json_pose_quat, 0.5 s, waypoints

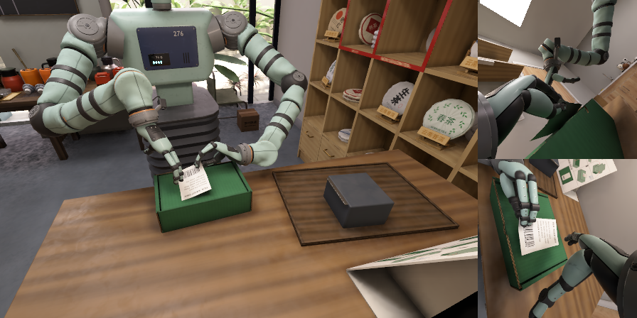R 467 -88 980, -6 -17 -98, 87 48 -14, 81, tips 13 -31 89, 18 110 90, 3 111 91. L 446 7 957, 11 -89 -44, -5 44 -90, 0, tips 14 -36 103, 17 -43 105, 5 -43 104. Base. Camera 999 -61 1336, -79 26 -55, 32 95 0
{"right": {"position": [0.467, -0.088, 0.980], "rotation": [0.016, 0.503, 0.859, -0.091], "gripper": 0.081, "thumb": [0.013, -0.031, 0.089], "index": [0.018, 0.110, 0.090], "middle": [0.003, 0.111, 0.091]}, "left": {"position": [0.446, 0.007, 0.957], "rotation": [0.031, -0.051, 0.848, -0.527], "gripper": 0.000, "thumb": [0.014, -0.036, 0.103], "index": [0.017, -0.043, 0.105], "middle": [0.005, -0.043, 0.104]}, "base": [0.000, 0.000, 0.000]}

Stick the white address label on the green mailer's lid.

{"right": {"position": [0.468, -0.072, 0.938], "rotation": [0.016, 0.503, 0.859, -0.092], "thumb": [0.012, -0.031, 0.089], "index": [0.017, 0.110, 0.089], "middle": [0.004, 0.110, 0.091]}, "left": {"position": [0.447, 0.008, 0.956], "thumb": [0.019, -0.057, 0.092], "index": [0.016, -0.029, 0.097], "middle": [0.004, -0.033, 0.098]}}
